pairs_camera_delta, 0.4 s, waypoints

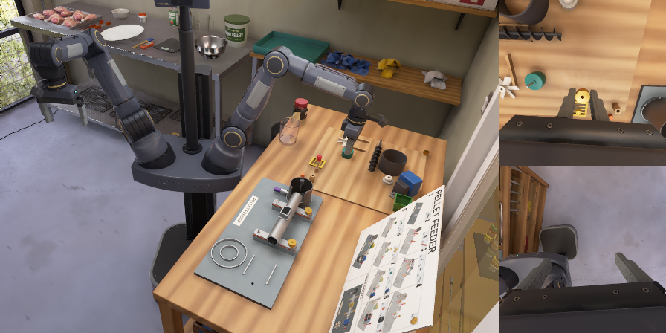R -603 -153 1203, -5 78 62, -100 -8 2, 110. L 371 -64 1369, -5 78 63, -48 53 -70, 24. Base. Camera 910, 5 -78 -62

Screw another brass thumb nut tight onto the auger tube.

R: position x=+0 y=+0 z=+0 rotation rx=+0.0 ry=+0.0 rz=-0.1 | L: position x=-74 y=+30 z=-65 rotation rx=+1.4 ry=-20.0 rz=-16.1 grip=-23 | base forward=+0 left=+0 turn_left=+0.0
